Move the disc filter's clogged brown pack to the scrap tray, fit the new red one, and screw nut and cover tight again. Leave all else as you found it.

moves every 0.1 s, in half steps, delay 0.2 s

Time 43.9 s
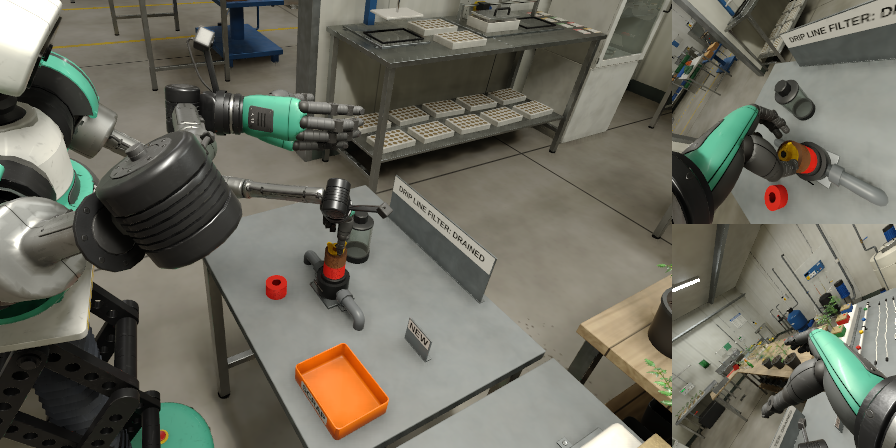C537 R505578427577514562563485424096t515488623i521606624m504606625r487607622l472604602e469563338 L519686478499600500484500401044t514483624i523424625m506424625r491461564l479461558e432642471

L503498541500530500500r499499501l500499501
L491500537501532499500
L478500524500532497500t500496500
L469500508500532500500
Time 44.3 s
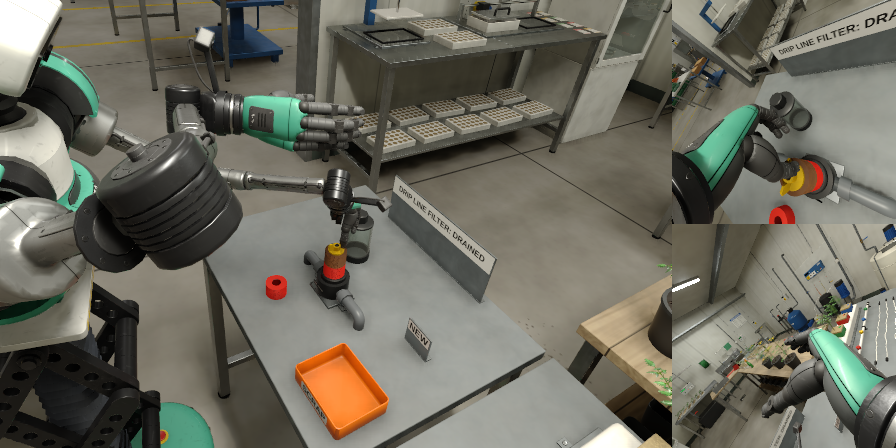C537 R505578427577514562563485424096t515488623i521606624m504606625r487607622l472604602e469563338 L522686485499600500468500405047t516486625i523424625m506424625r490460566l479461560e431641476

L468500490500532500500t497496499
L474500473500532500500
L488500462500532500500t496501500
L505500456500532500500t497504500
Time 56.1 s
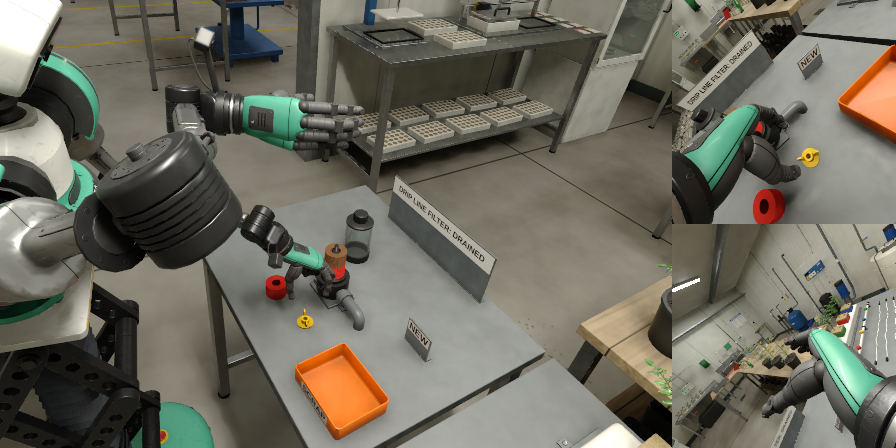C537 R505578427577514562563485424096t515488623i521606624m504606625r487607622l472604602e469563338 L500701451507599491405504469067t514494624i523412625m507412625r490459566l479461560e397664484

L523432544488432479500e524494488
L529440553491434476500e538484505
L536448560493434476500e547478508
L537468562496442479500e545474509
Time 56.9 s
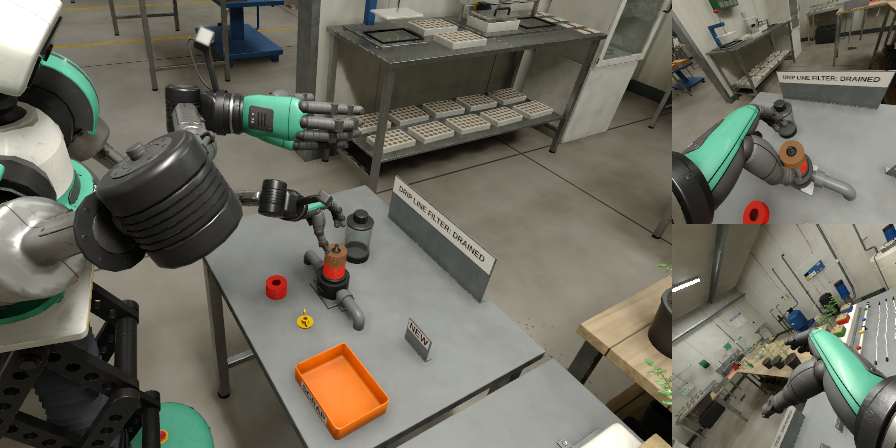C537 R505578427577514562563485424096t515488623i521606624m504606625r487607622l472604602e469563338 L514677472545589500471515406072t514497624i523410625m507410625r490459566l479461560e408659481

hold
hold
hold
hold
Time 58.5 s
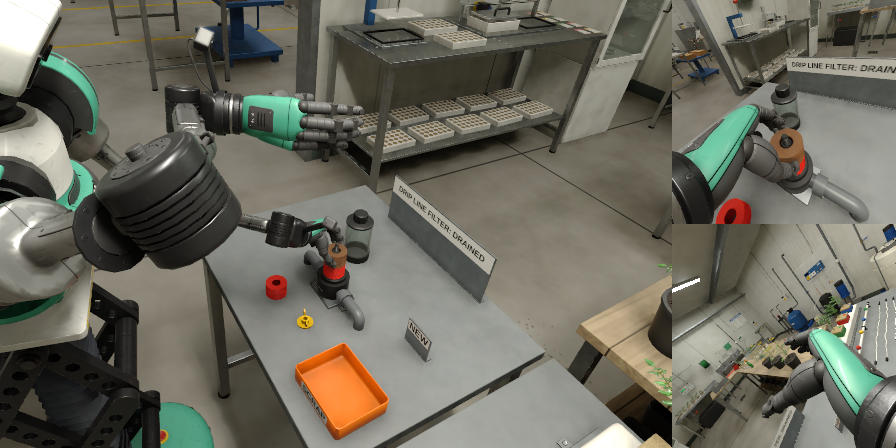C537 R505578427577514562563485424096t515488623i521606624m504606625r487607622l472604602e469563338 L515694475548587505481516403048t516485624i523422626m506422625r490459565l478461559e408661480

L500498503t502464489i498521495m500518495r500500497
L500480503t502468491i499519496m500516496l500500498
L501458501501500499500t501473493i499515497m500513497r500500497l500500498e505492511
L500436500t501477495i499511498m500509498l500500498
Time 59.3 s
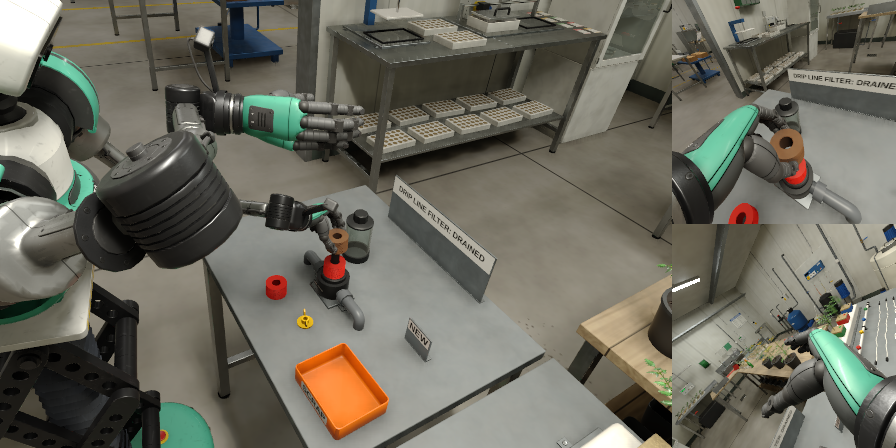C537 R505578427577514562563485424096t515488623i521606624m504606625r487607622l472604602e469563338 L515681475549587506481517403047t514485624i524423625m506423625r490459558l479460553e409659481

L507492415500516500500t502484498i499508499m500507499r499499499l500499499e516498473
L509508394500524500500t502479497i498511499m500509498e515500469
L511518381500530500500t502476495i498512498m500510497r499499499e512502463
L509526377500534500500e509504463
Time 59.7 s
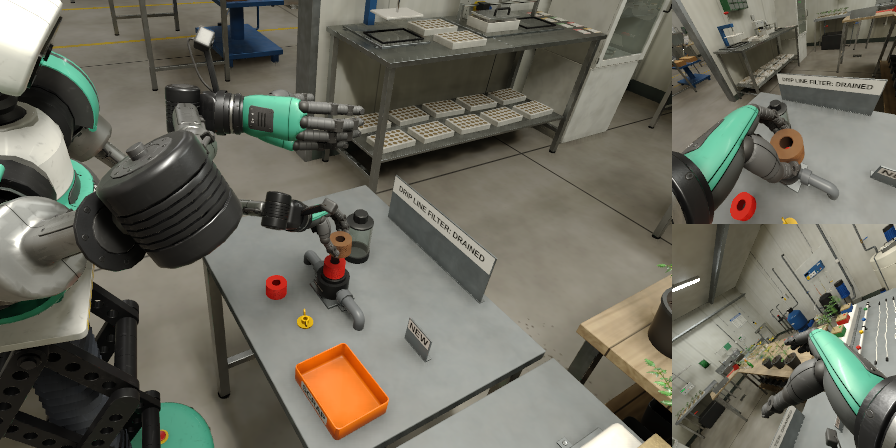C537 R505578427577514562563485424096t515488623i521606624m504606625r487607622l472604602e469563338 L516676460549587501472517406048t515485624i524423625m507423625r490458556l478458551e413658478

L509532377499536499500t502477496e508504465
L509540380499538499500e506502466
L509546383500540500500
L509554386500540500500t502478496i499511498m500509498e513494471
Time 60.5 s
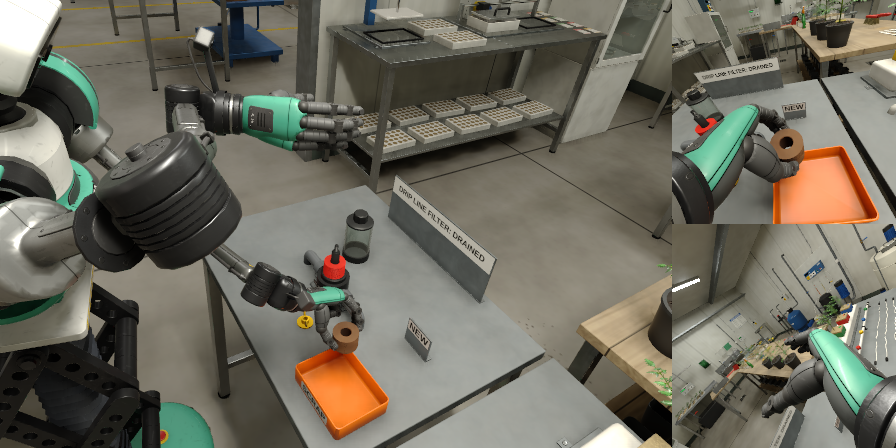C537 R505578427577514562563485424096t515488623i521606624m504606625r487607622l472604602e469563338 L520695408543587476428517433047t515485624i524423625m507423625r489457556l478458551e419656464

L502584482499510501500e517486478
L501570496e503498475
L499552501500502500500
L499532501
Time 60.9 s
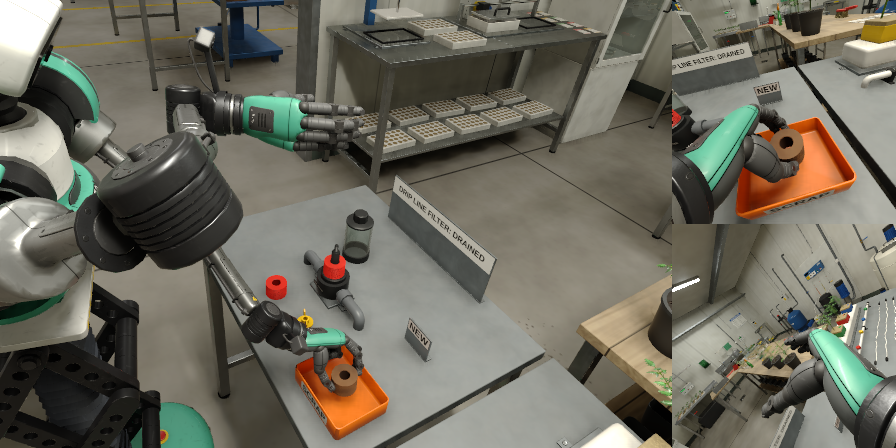C537 R505578427577514562563485424096t515488623i521606624m504606625r487607622l472604602e469563338 L521714400539587471420516442047t515485624i524423625m507423625r489457556l478458551e426650459

L499518501t502484498i499508499m500506499
L500508500t501495500i500503500m500502500
Lt500501500i500499500m500499500
Lt499501500i500499500m500499500
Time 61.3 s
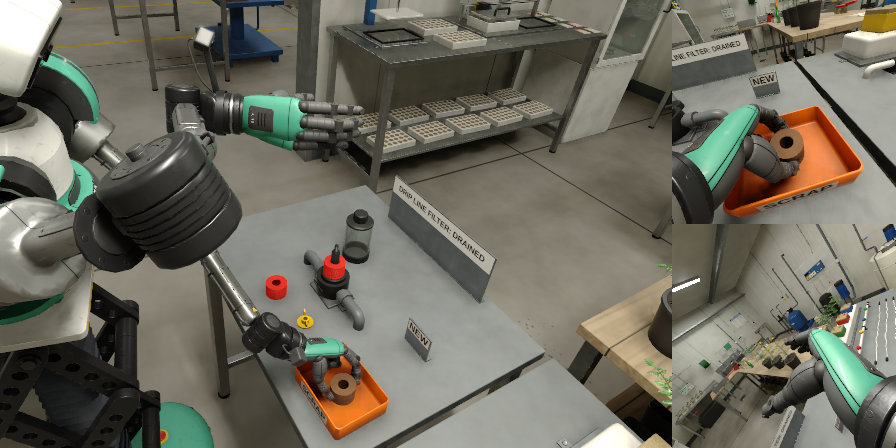C537 R505578427577514562563485424096t515488623i521606624m504606625r487607622l472604602e469563338 L521720400539587471420517443047t515485624i524423625m507423625r489457556l478458551e425651455

Lt499502500i500499500m500498500
Lt499502500i500498500m500498500
Lt500505500i500495500m500495500r500501501l500501501
Lt500505500i500494500m500494500r501503503l500500503
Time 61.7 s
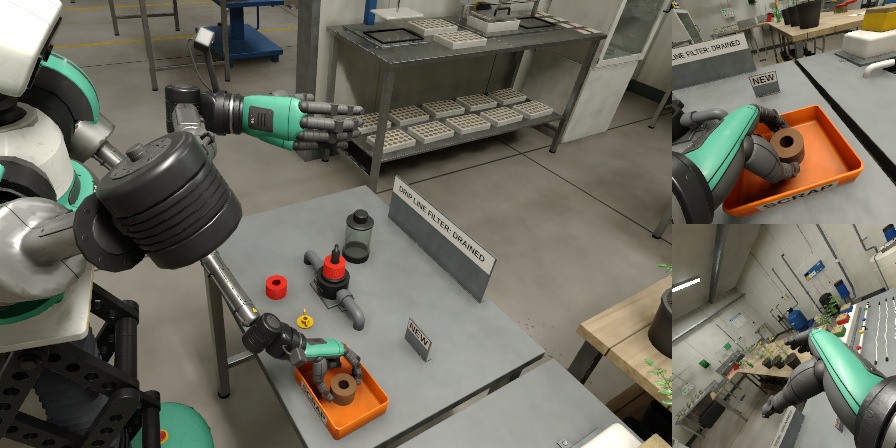C537 R505578427577514562563485424096t515488623i521606624m504606625r487607622l472604602e469563338 L521721400539587471420516443052t515488625i524421626m507421625r489457556l478458551e425651454

Lr500502506l500501504
L500494500t500501500r500501504l501503504
L500476500r500500503l501502505
L500456503r500500502
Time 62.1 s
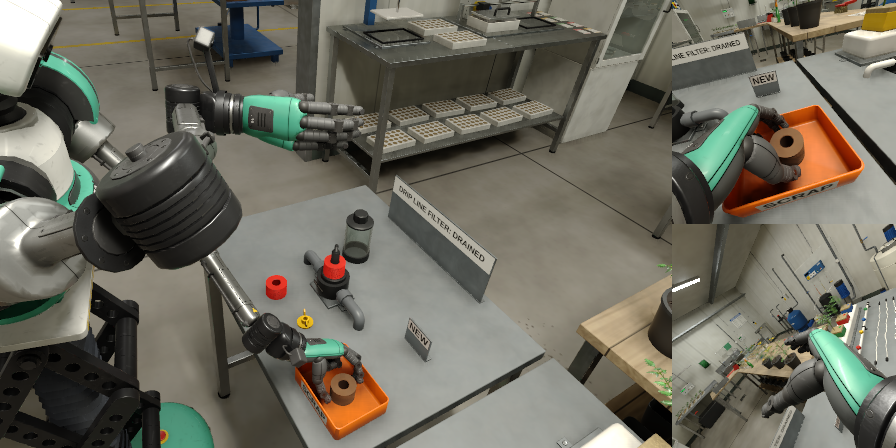C537 R505578427577514562563485424096t515488623i521606624m504606625r487607622l472604602e469563338 L521721400539587471420517443063t515492625i524415626m507415625r490460560l478459554e425651454

L498442507500498500500r500500502e509490538
L491440517500496500500t500504500i500496500m500496500r500500502l500500502e515482550
L475454541500492500500i500495500m500495500r500500502e503490564
L461472569501484501500t500504500r500500502e485504573
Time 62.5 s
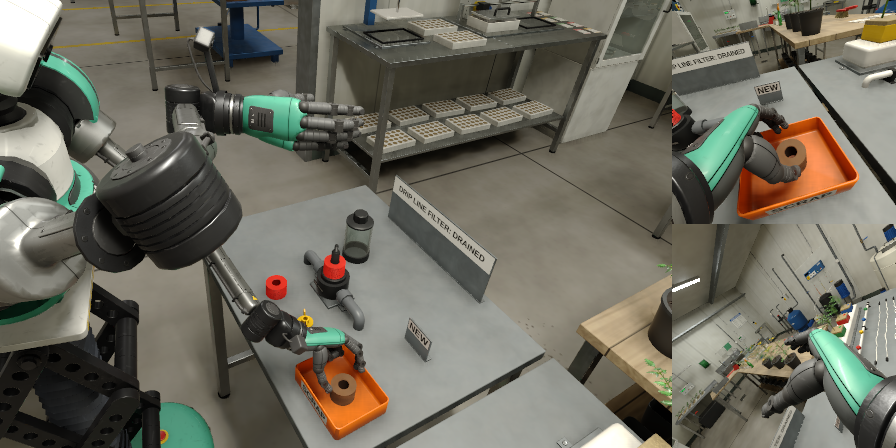C537 R505578427577514562563485424096t515488623i521606624m504606625r487607622l472604602e469563338 L520711401539587471420517442063t515492625i524414626m507415625r490460563l478461558e426650460

L447484592500476503500r500500502e469512577
L439490604500470503500l501500500e460514577
L437492611501464504500e456512570
L434498613501460504500e455512560
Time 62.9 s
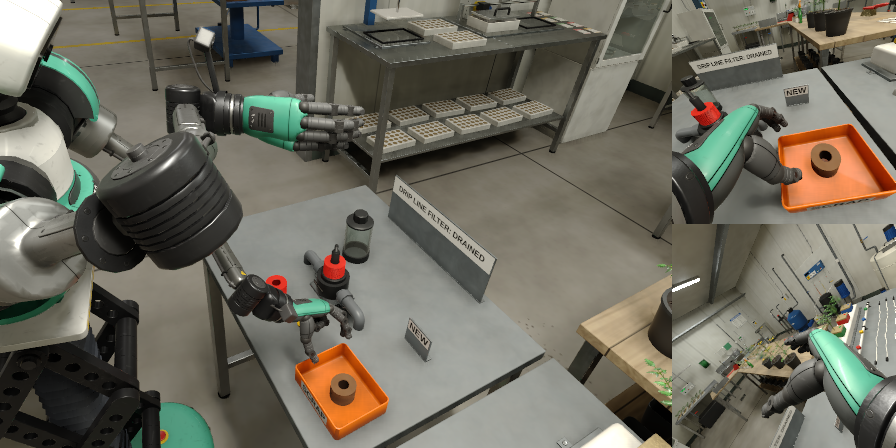C537 R505578427577514562563485424096t515488623i521606624m504606625r487607622l472604602e469563338 L511705417542588477429516431072t515497625i524410626m507410625r490460566l478461560e424650475

L434500613503458503500e452510554
L436504612503458503500e452506551
L436508612501458504500e451504550
L436510612501462504500e450500549
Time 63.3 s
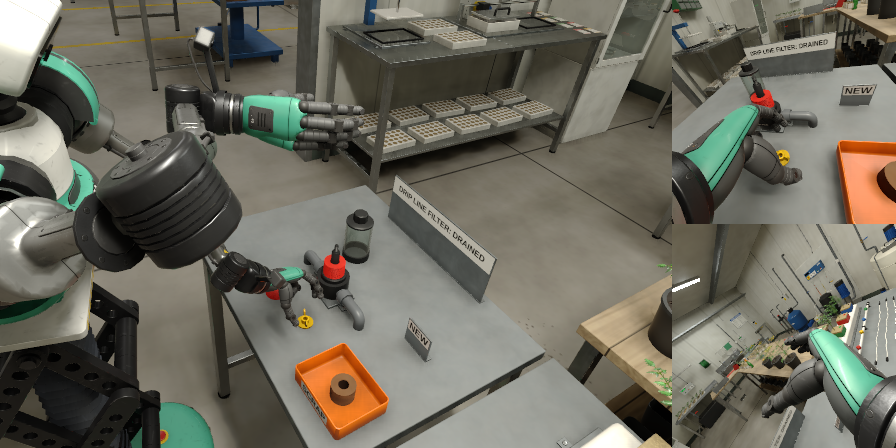C537 R505578427577514562563485424096t515488623i521606624m504606625r487607622l472604602e469563338 L497704441545589491451516414072t515497625i524410626m507410625r490460566l479461560e414652489

L440516605501468504500e448496547
L449520594500474503500e453494540
L462528567500482503500e464496526
L478530541501490501500
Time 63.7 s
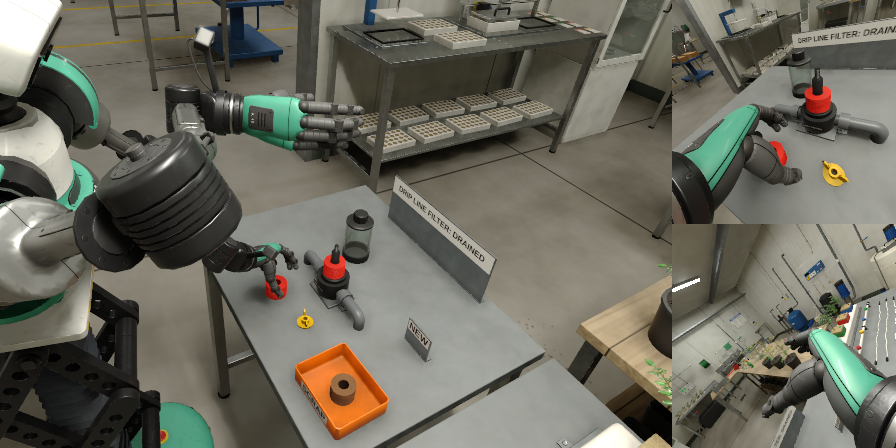C537 R505578427577514562563485424096t515488623i521606624m504606625r487607622l472604602e469563338 L484706465544590502474515404072t515497625i524410626m507410625r490460566l479461560e403652500

L490520518
L496508504500498500500
hold
hold
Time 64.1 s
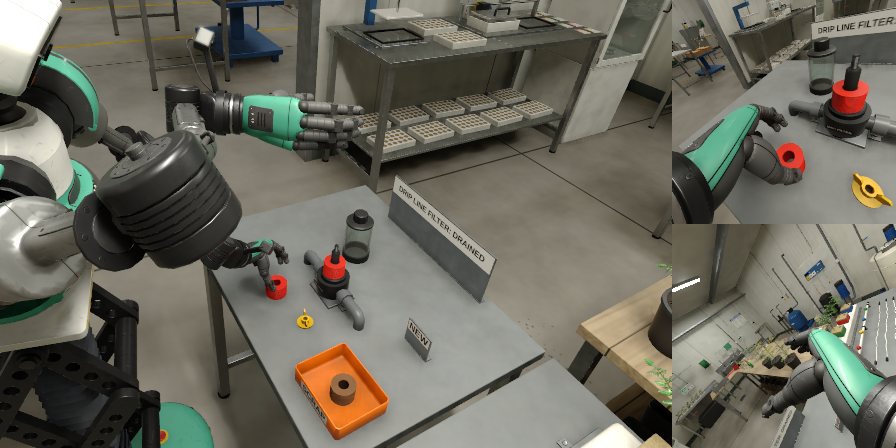C537 R505578427577514562563485424096t515488623i521606624m504606625r487607622l472604602e469563338 L480711472543590505481515403072t515497625i524410626m507410625r490460566l479461560e397652504

L499510499
L499524499
L496532499
L494534497t500498500i499502500m500503500
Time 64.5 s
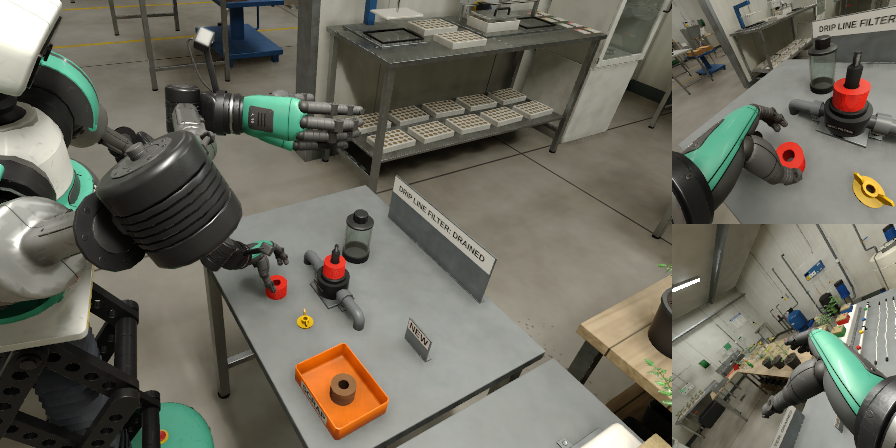C537 R505578427577514562563485424096t515488623i521606624m504606625r487607622l472604602e469563338 L480713472543590505481515403072t515497625i524410626m507410625r490460566l479461560e397652504

L494530497t500493500i499508500m500508500
L496522499t500489500i500511500m500512500
L499512499t500489500i500511500m500512500
L500506500t500490500i500505500m500505500
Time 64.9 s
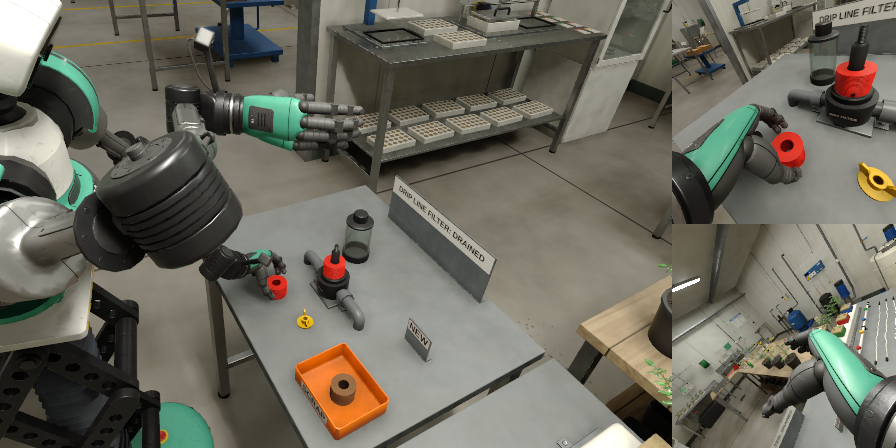C537 R505578427577514562563485424096t515488623i521606624m504606625r487607622l472604602e469563338 L479720472543590505481515403063t515493625i523415626m507415625r490460566l479461560e396654501

Lt500502500i500505500
L500502500t501487498i499507499m499507498r500500499l500500499
Lt502470493i499515497m499516496r500500497l500500497
Lt504457486i498520495m499520493
L500498500t503463489i498518496m500517495r500500497l501500497
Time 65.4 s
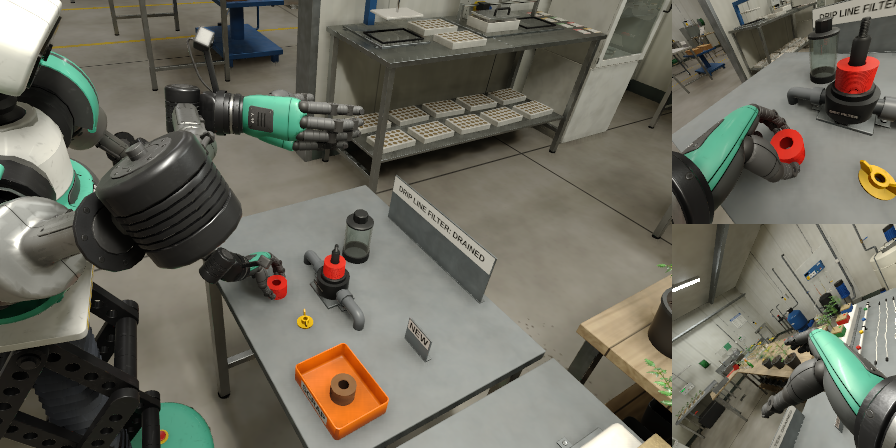C537 R505578427577514562563485424096t515488623i521606624m504606625r487607622l472604602e469563338 L479721472543590505481515403049t515487625i524423626m506423625r490460566l479461559e396655501

L500482500t502465490i498520496m500518495r500500497l501499497
L501462501t501470492i499517497m500516496e505488514
L506440500t501476495i499514498m500513497r500500497l500500498e508482520
L511424500t501482497i499510499m500510498r500499497l500500498e510480519
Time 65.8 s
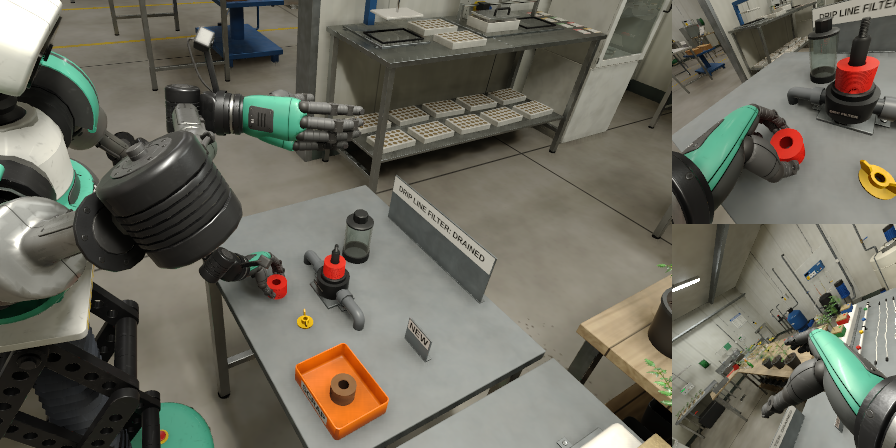C537 R505578427577514562563485424096t515488623i521606624m504606625r487607622l472604602e469563338 L479720472543590505481514403046t515484624i524423625m506424625r490460562l479461556e396655501

L527410502t501486498i499508499m500507499l500500498e518476516
L541400505500502500500t501490499i499506499m500506499r500499498l500499498e528474512
L557402504t501492499i499505499m500505499r500499498e540476504
L569410506t501489499l500499499e548476495
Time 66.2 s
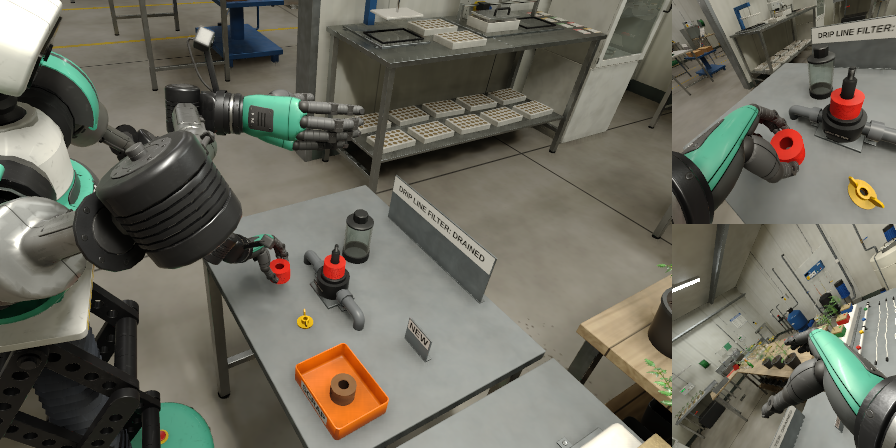C537 R505578427577514562563485424096t515488623i521606624m504606625r487607622l472604602e469563338 L482704472543590505481515403047t514486624i524423626m506424625r490459558l479460553e399650505

L581420506t501484498i499507499m500507498r500499499l500499499e555474485
L586428506500502500500t502479497i499510499m500509498r499498499e558474480
L586446506t502477496m500510497e554476476
L578466506t502478496e549480473
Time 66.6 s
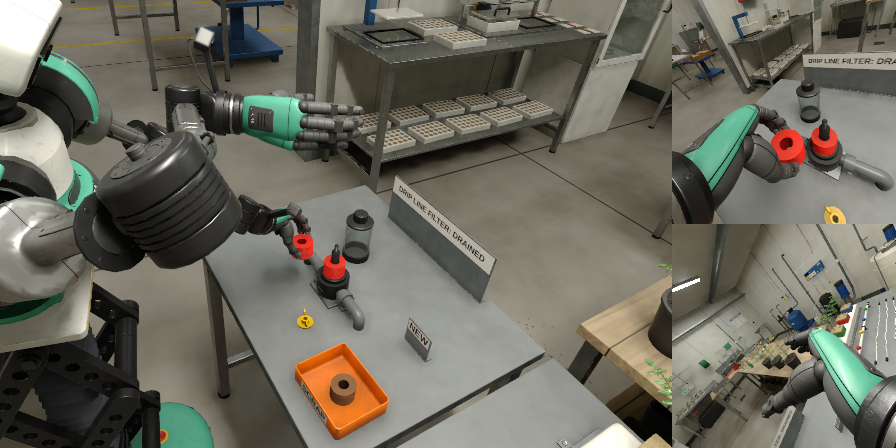C537 R505578427577514562563485424096t515488623i521606624m504606625r487607622l472604602e469563338 L496685473543590505481515403048t514486624i524424625m506424625r490459557l478459551e409645504

L559492504t502480497
L537512504
L517512503t501482497i499509498m500508498
Lt501483497
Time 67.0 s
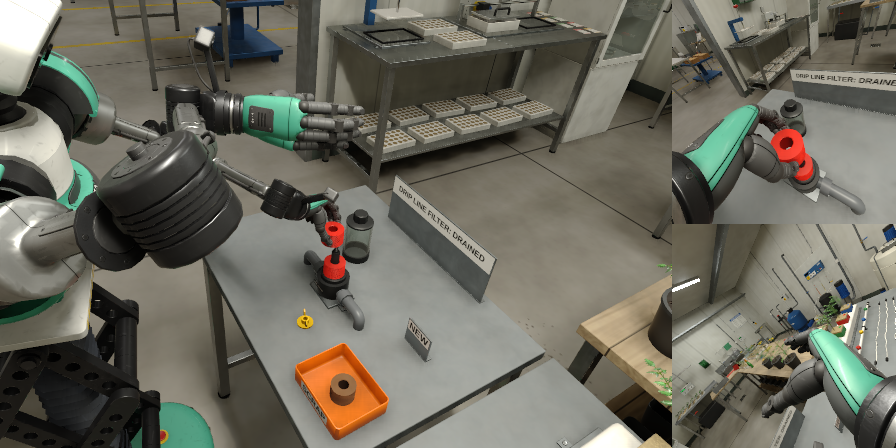C537 R505578427577514562563485424096t515488623i521606624m504606625r487607622l472604602e469563338 L513677475542590505480514403047t515486624i524424626m506424625r490457556l478458551e419640499

L499500499
Lt501482497
Lt502480497m500509498
L500500500t502479497i499510499
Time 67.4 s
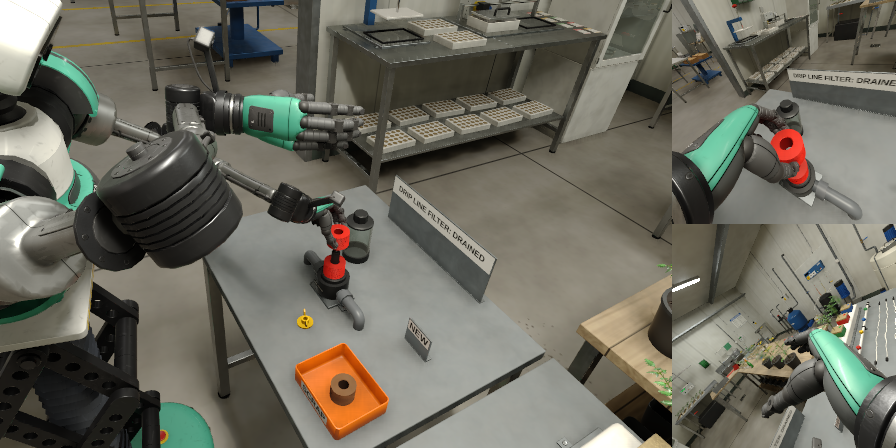C537 R505578427577514562563485424096t515488623i521606624m504606625r487607622l472604602e469563338 L515679475543590505480515403047t514486624i524424625m506425625r490457556l478458551e420641497

L499504501
L499510504
L500520503t502480497
L499532501t502482497i498509498
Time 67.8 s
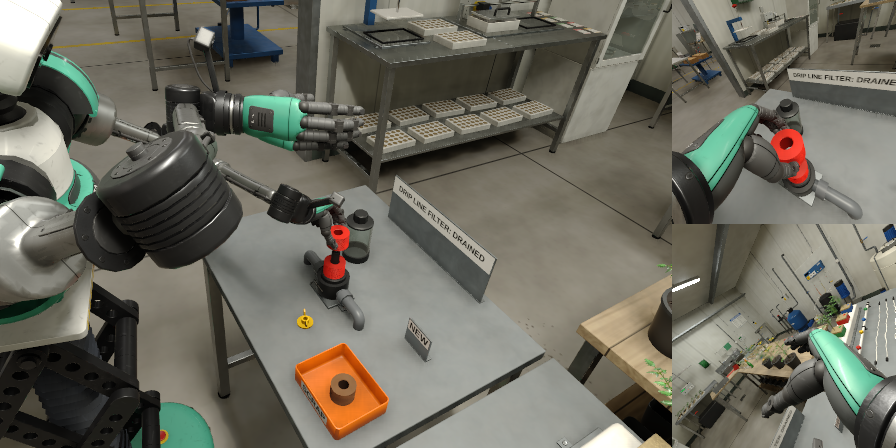C537 R505578427577514562563485424096t515488623i521606624m504606625r487607622l472604602e469563338 L515680475543590505480515403047t514486624i524424626m506424625r490457556l478458551e420641497

L500540500m500508498
L500542500t502483497
L500540500
L500536500t502480497m500508498e499506496
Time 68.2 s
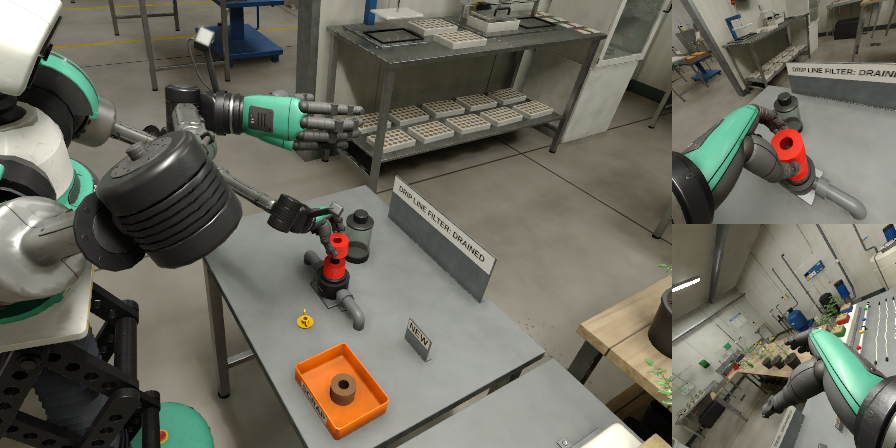C537 R505578427577514562563485424096t515488623i521606624m504606625r487607622l472604602e469563338 L515687475543590505480515403047t515486624i523424625m506425625r490457556l478458551e419643496

L500526500t502478497i499510499m500509498
L500514500t502477496m500510498
L499508499t501488499i500505499m500505499
L500504500t500501500i500500499m500501500
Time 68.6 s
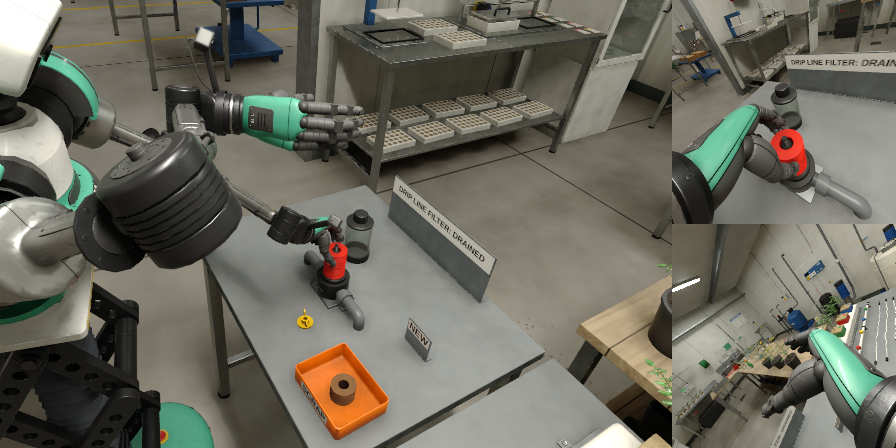C537 R505578427577514562563485424096t515488623i521606624m504606625r487607622l472604602e469563338 L515694475543590505480515403047t515486624i523424625m506425625r490457556l478458551e418645495

L500506500i500499500m500499500
Lt500502500i499499500m500498500
Lt500502500i499498500m500498500
Lt500503500i500498500m500497500
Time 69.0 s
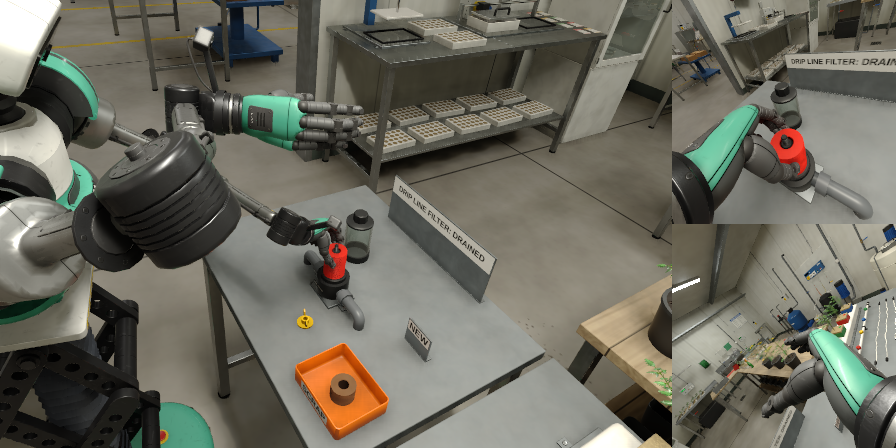C537 R505578427577514562563485424096t515488623i521606624m504606625r487607622l472604602e469563338 L515695475543590505480515403050t515488624i524422625m506423625r490457556l478458551e418645495

Lt500506500i500493500m500492500r500502503l501502502
Lt500504500i500493500m500492500r501503504l501503503
L500498500t500502500i500495500r500502506l500502505
L500486500
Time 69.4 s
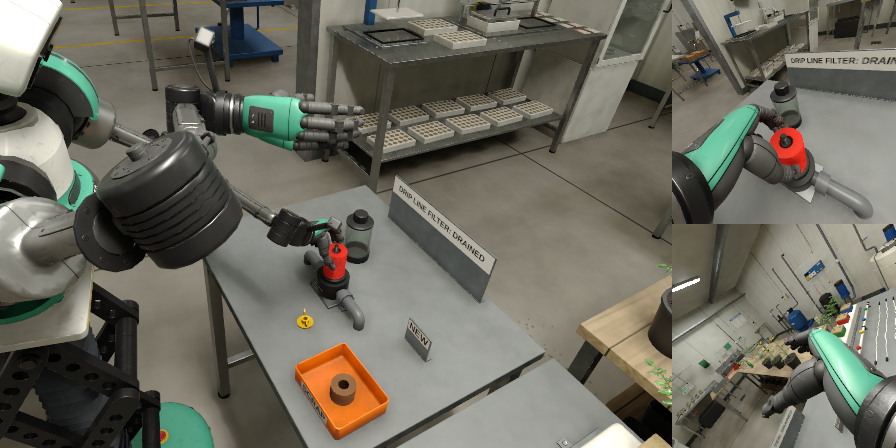C537 R505578427577514562563485424096t515488623i521606624m504606625r487607622l472604602e469563338 L515695475543590505480515403060t515492624i523417625m506417625r490458558l478460552e418645494

L500466500r500500503l500500502
L500446500r500500502l501500502
L499428499500504500500t500499500i500501500m500501500r500500504l501500503
L493432490500510506500t500493500i500506500m500506500r500500503e502476523
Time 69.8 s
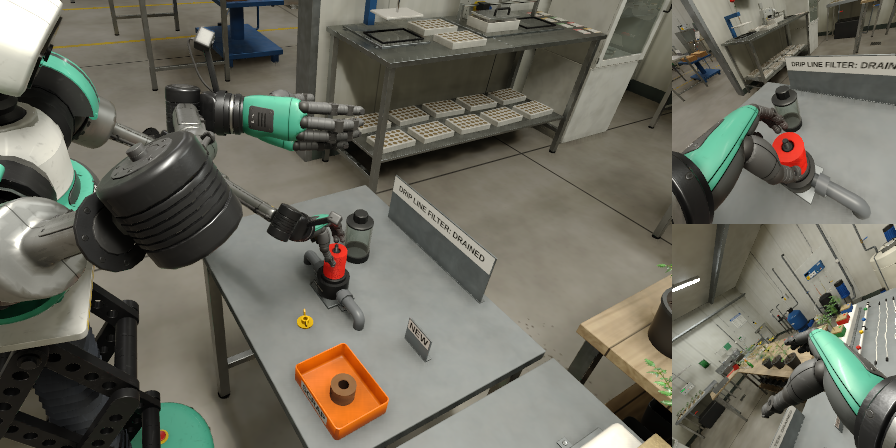C537 R505578427577514562563485424096t515488623i521606624m504606625r487607622l472604602e469563338 L515690475543590505480515403064t515493624i523414625m506414625r490460563l478461556e418644495

L485448476500520508500t500488500i500512500m500512500e500478523
L473478454501534513500t500488500i500512500m500512500e491488522
L463510438501546518500t500494500i500503500m500503500
L462538431504558524500t501490498i500505499m500505498r500500499l500500499
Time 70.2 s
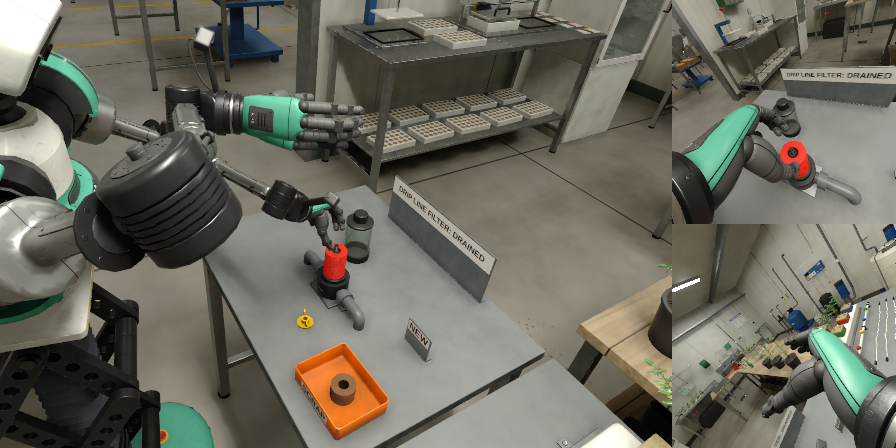C537 R505578427577514562563485424096t515488623i521606624m504606625r487607622l472604602e469563338 L513678471540592500469514406048t515485625i523423625m506422625r490460566l479461559e419640499

L466558433508566526500t500500499i500503500m500503500r500500501l500500501
L470574443511570526500t499500500i500501500m500502500r500500501e488498514
L475586451512572524500t501487498i500507499m500506499r500500499l500500499e493496510
L484592463514566520500t500499501i500501500m500501500r500500499l501500500e497500500
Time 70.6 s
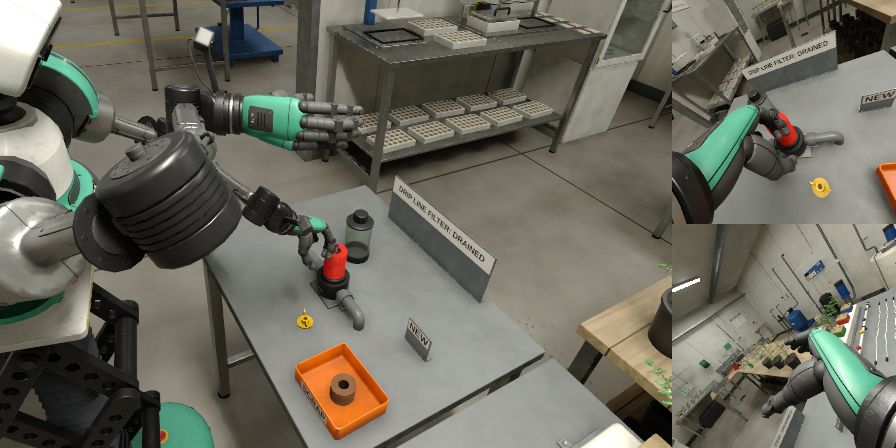C537 R505578427577514562563485424096t515488623i521606624m504606625r487607622l472604602e469563338 L504688457520598491429508430035t515478623i523428625m506428625r490460566l479461559e415640503

L489596472515558516500t501494499i500504499m500504499l500500499e503506492
L493588481513546510500t499506501i500497501m500498501r500500501l500500501e506510486
L497572491508528506500e503512486
L500544497503514503500
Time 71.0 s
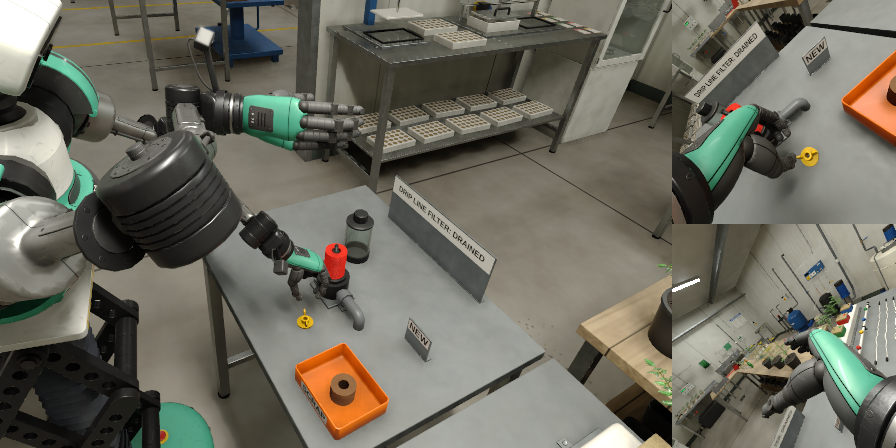C537 R505578427577514562563485424096t515488623i521606624m504606625r487607622l472604602e469563338 L499708449502600497405501470027t516473623i523432625m506431624r490460565l479461559e415641503

L500518500
L500502500500500500500
hold
hold
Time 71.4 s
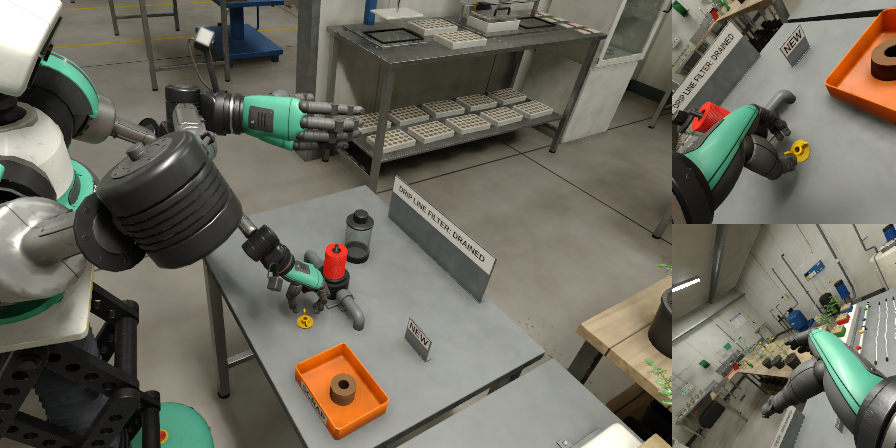C537 R505578427577514562563485424096t515488623i521606624m504606625r487607622l472604602e469563338 L499716449500600500402500480033t515477624i523429626m506429625r490460566l478461560e416642501

L500510500
L499526499i500501500
L499534499t500494500i500507500m500506500
L500532500t500489500i500512500m500511500
L500522500t500489500i500511500m500511500
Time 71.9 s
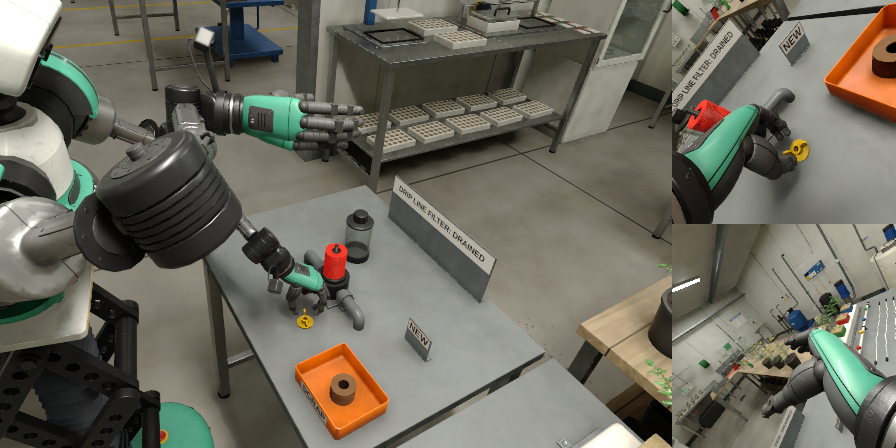C537 R505578427577514562563485424096t515488623i521606624m504606625r487607622l472604602e469563338 L499718449499600500402499479033t515477624i523429626m506429625r490460566l478461560e415643500

L499514499t500497499i500502499m500501499r500500499l501500499
L500506500500498500500t501493498i500504498m500502498r500500497l501499498
L499504501500496500500t502487496i499507498m500504498l501500497
L499504501500496500500t502485496i499508498m499507498r500500497
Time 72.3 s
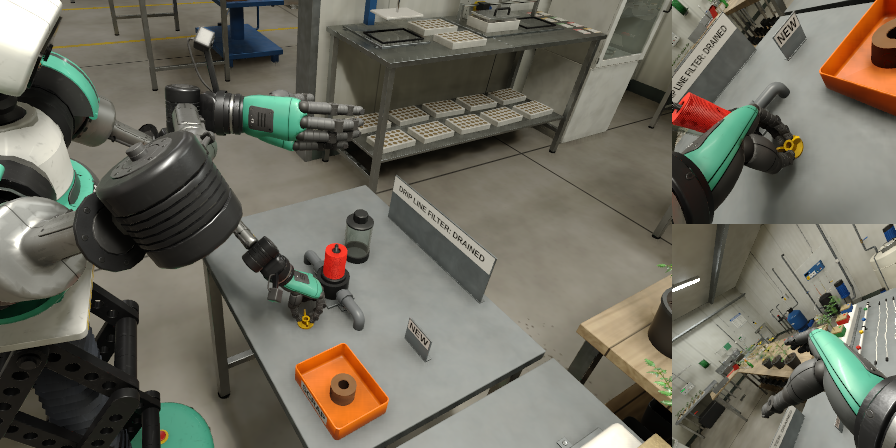C537 R505578427577514562563485424096t515488623i521606624m504606625r487607622l472604602e469563338 L499723449500600500402500479014t515468624i524439626m506439625r490460566l479461560e415645498

Li498508498r500500497l500500497
Lt502486496i498510497m500504499r500500497
Li498511497r500500497l501499498
Lr500500497l501499498
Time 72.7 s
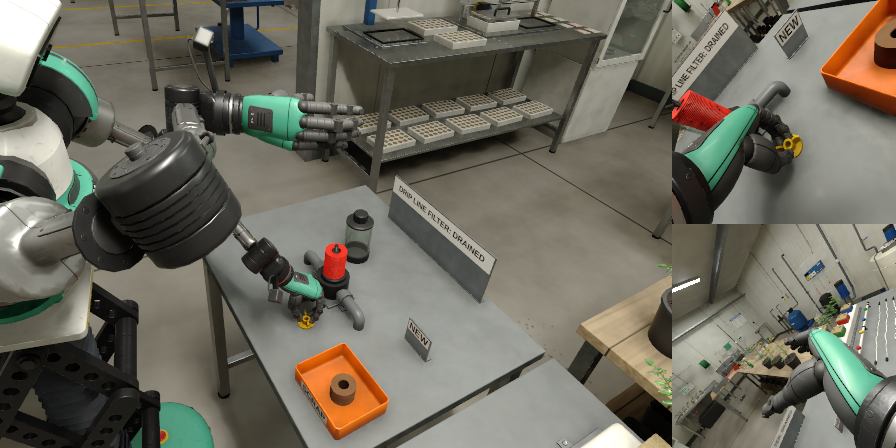C537 R505578427577514562563485424096t515488623i521606624m504606625r487607622l472604602e469563338 L499723449500600500403500477009t514465623i524439625m506443623r490460562l479461556e415646497

L499492501t503486495i499510497l500499498
L499474501r500499497l500500498
L503448503500498500500t503485495i498512496m499504499l500499498e507478519
L503426506
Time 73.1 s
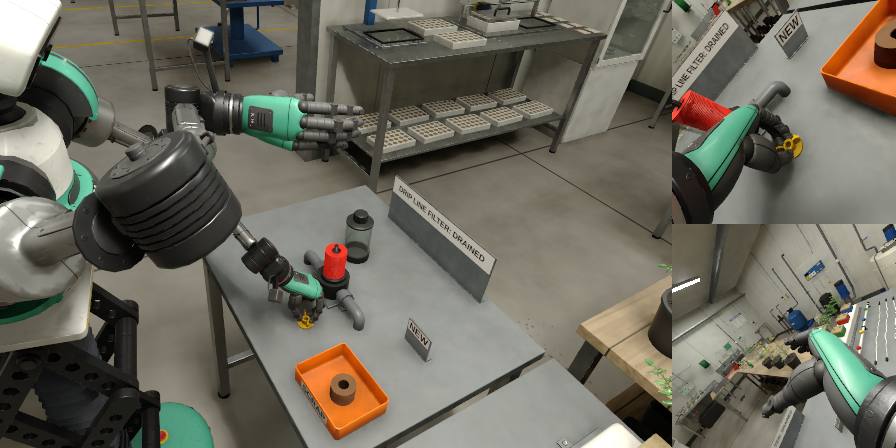C537 R505578427577514562563485424096t515488623i521606624m504606625r487607622l472604602e469563338 L499723449500600500403500477009t514465624i524440626m506443623r490460559l479460553e415646498

L507408516500498500500
L514394526500496500500m500504498r499499499l500499499
L523392539501494501500
L529396550501494501500e509450530
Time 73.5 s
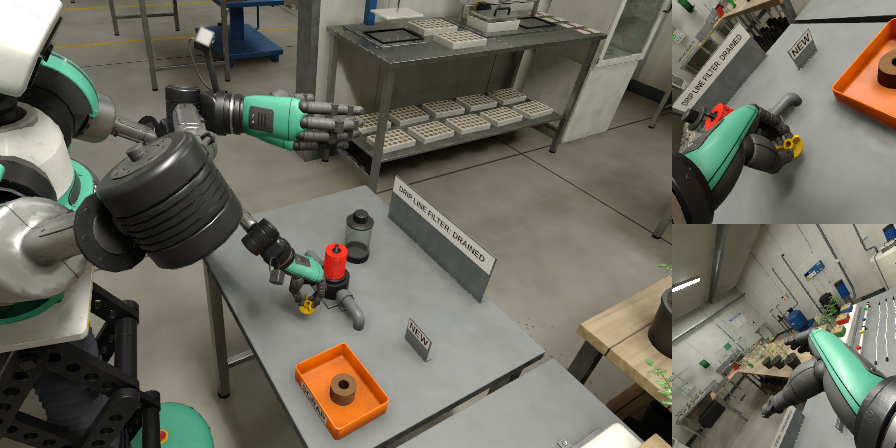C537 R505578427577514562563485424096t515488623i521606624m504606625r487607622l472604602e469563338 L500708450500600500403500476008t514465624i524440626m506444624r490459557l479459552e415640503

L536408560500496500500t504485495r500498499
L541420569499496501500
L541442571499496501500
L538466566500496500500
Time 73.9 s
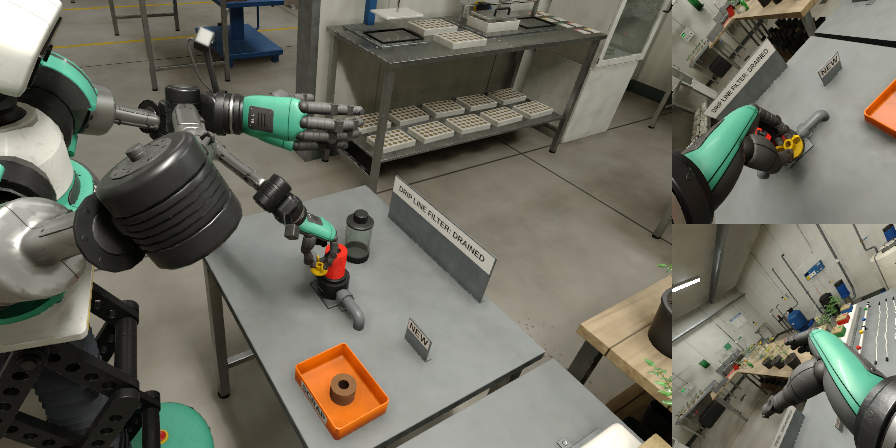C537 R505578427577514562563485424096t515488623i521606624m504606625r487607622l472604602e469563338 L506686461500600500404500472008t514465624i524440626m506444624r490458556l478458551e417631509

L527496549
L515520527
L507526510
hold
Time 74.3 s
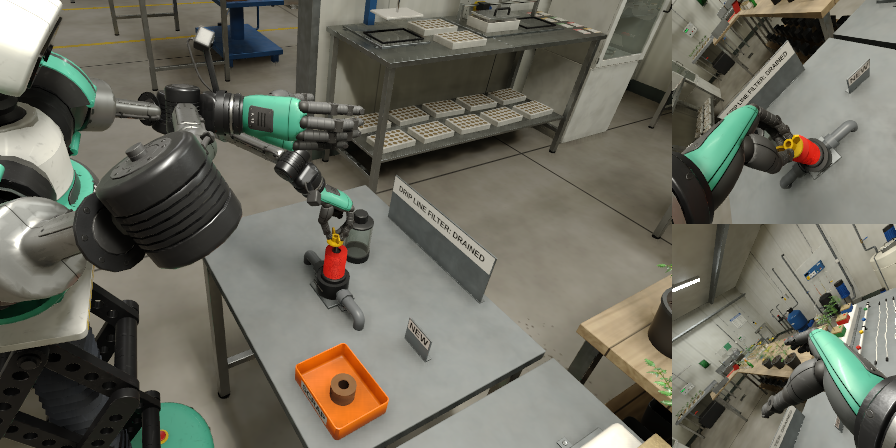C537 R505578427577514562563485424096t515488623i521606624m504606625r487607622l472604602e469563338 L514679474500600500405499469008t515465624i524440626m506444624r490457555l478458551e417626511

L500502500
hold
hold
L499502501
